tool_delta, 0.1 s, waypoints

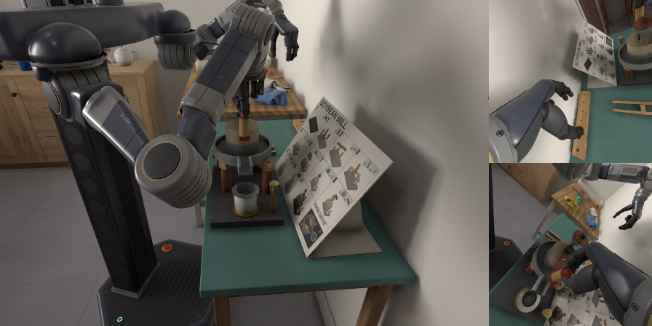R -2 263 700, 4 100 3, -8 -2 100, 9, tips 15 34 124, 24 59 125, 6 58 125, -10 43 56, -22 42 51. L 136 204 1121, 0 100 0, -62 0 78, 68, tips 15 -5 124, 24 -88 125, 6 -88 125, -10 -40 66, -22 -39 59. Base. Camera 1301, 0 51 86, 100 1 0

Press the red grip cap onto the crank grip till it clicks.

R500500500500500500506t501497500i500504500m500504500r500500500l501498502 L500500500500500501499t500500500i500500500m500500500r500500500l500500500 B500500500
